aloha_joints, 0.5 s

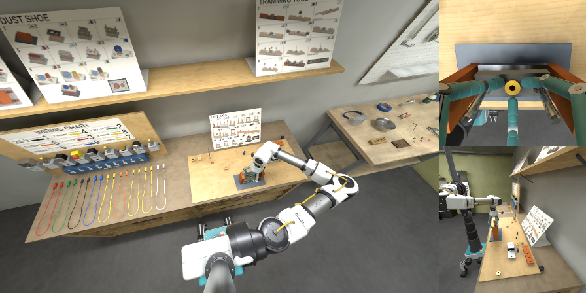R joints 83 79 -93 119 -96 80 -19, 376 -321 96, 1 2 -100, -51 -86 -2, 26, tips 0 -20 199, 17 10 199, -16 10 199. Torso joints 433. Base. Camera 49 -26 1084, 53 -11 -84, -21 -98 -1
[1.446, 1.377, -1.628, 2.073, -1.680, 1.403, -0.331, 0.15, 0.000, -0.020, 0.199, 0.017, 0.010, 0.199, -0.016, 0.010, 0.199, 0.433, 0.000, 0.000, 0.000]

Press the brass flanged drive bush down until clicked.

[1.459, 1.377, -1.613, 2.075, -1.665, 1.426, -0.332, 0.17, 0.000, -0.021, 0.199, 0.019, 0.010, 0.199, -0.018, 0.011, 0.199, 0.433, 0.000, 0.000, 0.000]
